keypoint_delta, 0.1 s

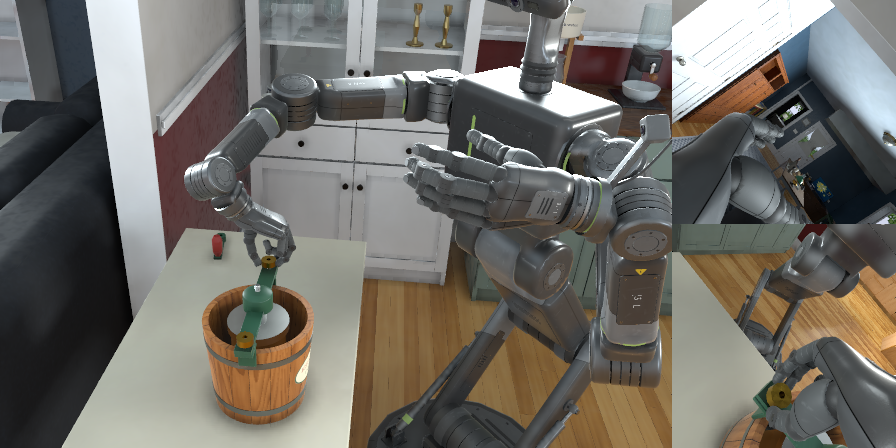R -110 720 1099, 0 100 0, 96 0 26, 25, tips 15 26 125, 24 65 126, 6 66 126, -10 41 66, -21 39 60. L 137 284 671, -74 -16 66, 65 11 75, 96, tips 15 12 123, 21 -106 124, 4 -106 125, -13 -107 122, -28 -104 102. Base. Camera 964, 2 50 87, 100 -4 0

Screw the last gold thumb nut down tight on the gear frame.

R499500500503500502495500497t500501499i499498499m500498499r500500500l500500500 L500500500499500500499500500 B500500500
